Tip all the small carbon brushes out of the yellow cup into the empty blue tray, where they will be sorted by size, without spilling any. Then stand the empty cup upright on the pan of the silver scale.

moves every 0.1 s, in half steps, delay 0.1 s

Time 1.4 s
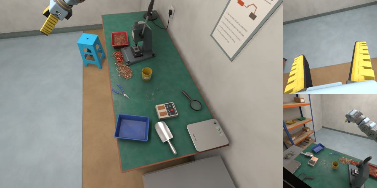C559 R396586390420558485477493597092e468563451

hold
R500506500
R500520500e500518500
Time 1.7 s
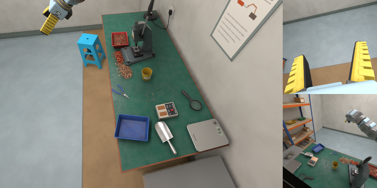C559 R396586390420558485477493597092e468563451

R500536500e500536500
R500546500e500546500
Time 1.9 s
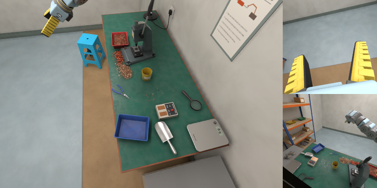C559 R396589390420559485477493597092e468565451

R500550500e499550502
R500550500e499548502
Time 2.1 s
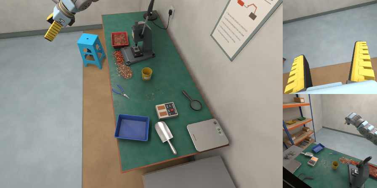C559 R396595390420558485477493597092e468570451

R500544500e500542500
R500536500e500538500
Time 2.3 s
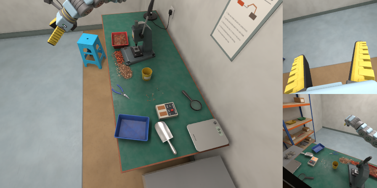C559 R396600390420558485477493597092e468576451

R500524500e501530498
R500510500
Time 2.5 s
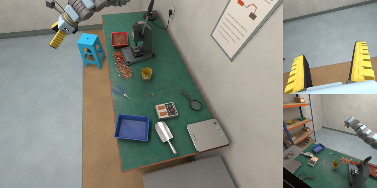C559 R396604390420558485477493597092e468580451

hold
hold
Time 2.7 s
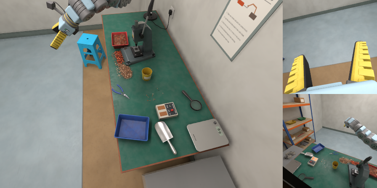C559 R396604390420558485477493597092e468582451

hold
hold
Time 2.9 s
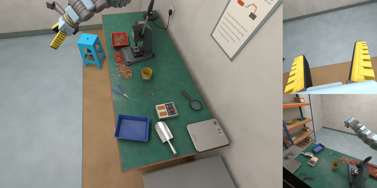C559 R396604390420558485477493597092e468582451

R499498496498498506500
R499496489494496513500
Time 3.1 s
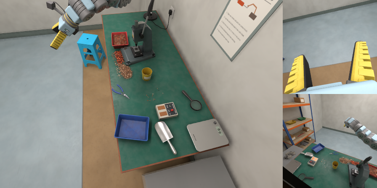C559 R395604390420558485477493597092e468582451

R501494485489490521500e508538522
R503490480484486528500
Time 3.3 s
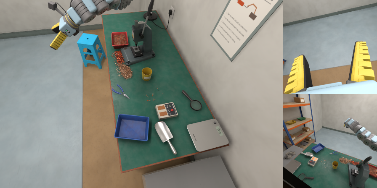C559 R395604388417553481475495597092e468585452

R508490484485484527500
R510490484486482523500
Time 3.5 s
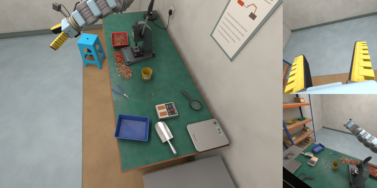C559 R396603386413542474470497595092e469590455

R513490486485482520500
R513492487487482519500e458552537
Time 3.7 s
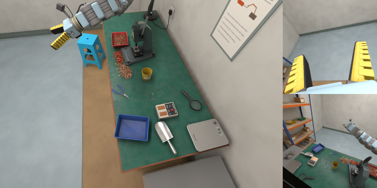C559 R398602385412534466463500593092e467596459

R514494490488482517500e448552535
R518500491489482515500e444554534
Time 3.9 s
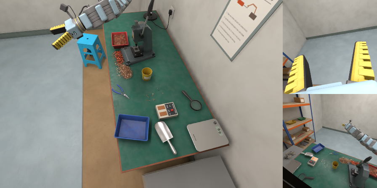C559 R399600383413526458457502590092e462602463

R522500492489482515500e449554531
R525500489486476516500
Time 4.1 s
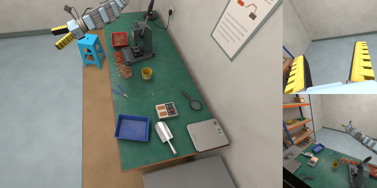C559 R402600383415519452451503587092e457607467

R533502490483470518500
R540506494483466518500
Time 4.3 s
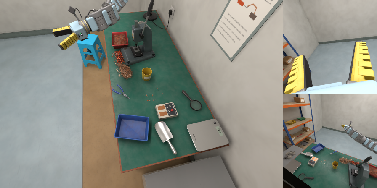C559 R405600381419511443443504582092e451613470

R550508496483462518500
R554510497484458516500
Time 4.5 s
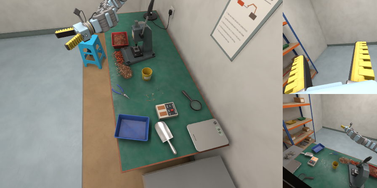C559 R410601381426502432432505574092e445617476

R559514501485454514500e459580552
R564520505487454514500e468580552
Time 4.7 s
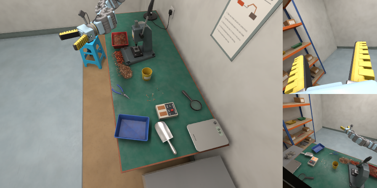C559 R417603381438495422422504562092e439621482

R573516508485450514500e461558559
R570530511490450511500e457540557
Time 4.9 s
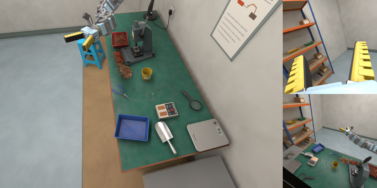C559 R425605381453488413412503547092e436630487

R568534512494452511500e461532552
R573536516497452509500e464526549
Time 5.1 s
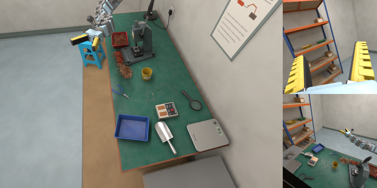C559 R432609383469484406405501531092e432635493

R574542519499452508500e468524544
R573544521503452509500e470520538
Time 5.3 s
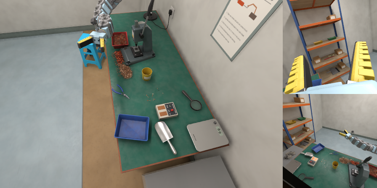C559 R441614385487482402401497514092e429638499

R575546521505452510500e470510532
R576550526508452509500e470502526
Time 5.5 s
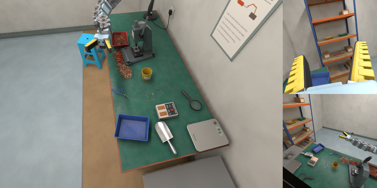C559 R449619388504484401400494497092e426640503

R575556529512454508500
R570558530513456511500
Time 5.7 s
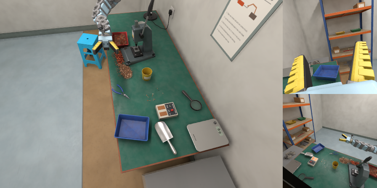C559 R458625391521487403402491480092e424641506

R568560529515458511500
R569562532517460512500
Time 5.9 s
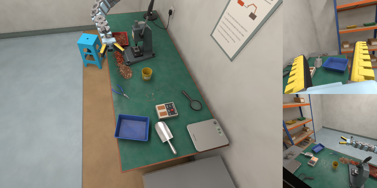C559 R466632395537493407407489464092e421640507

R570564536519462513500
R568568538523464514500e493478489
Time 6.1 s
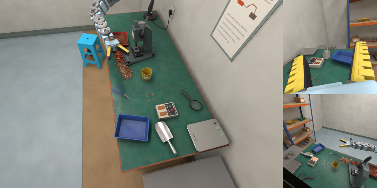C559 R474639399550501413414488450092e419639507

R565570539524466517500e501484485
R565572539526468517500e506486481
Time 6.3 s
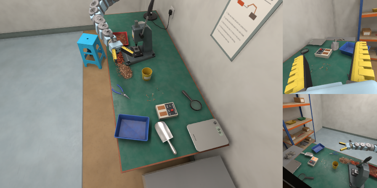C559 R481647403560511421422488439092e419637507

R562574540528470518500e512488477
R560574541529472520500e517488474
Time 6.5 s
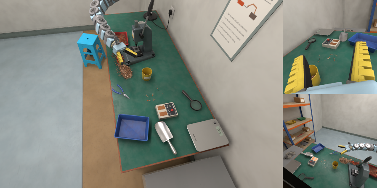C559 R488655408568522430430489429092e419636505

R557574543528474522500e524492472
R554574541528476522500e528498474
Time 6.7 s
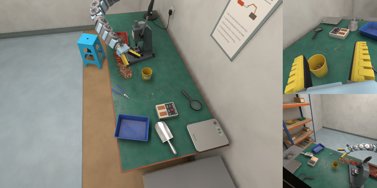C559 R495664413573534440439492421092e421636503

R549572542528480522500e532506475
R541560535523486520500e532510479
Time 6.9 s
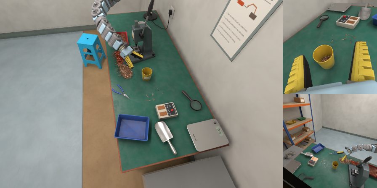C559 R501672418574545450446496416092e425636500

R526542524516490516500e524508485
R514524513509494510500e516504489
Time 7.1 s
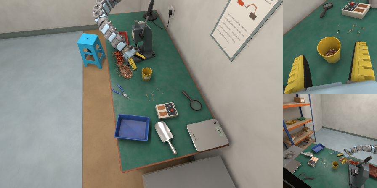C559 R505678421573554457450498413092e428637498

R505508504505498504500e506498496
hold
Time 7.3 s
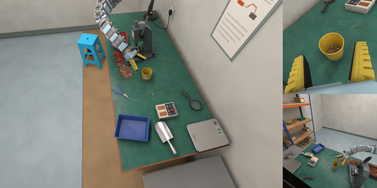C559 R506680422572557460452499413092e430638497

R500498500
hold
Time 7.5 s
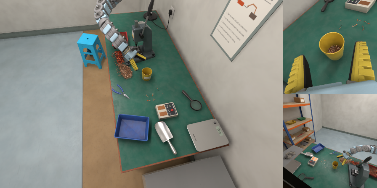C559 R506680422572557460452500412092e430638497

R503504499
R507518492
R516536484e528534493
